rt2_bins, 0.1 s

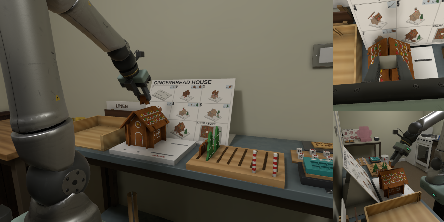R 493 89 207, 62 0 -79, 1 -100 0, 31. Base. Camera -212 -390 299, 87 47 -18, 47 -88 -4

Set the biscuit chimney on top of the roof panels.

0 129 129 124 128 128 128 197 128 128 128
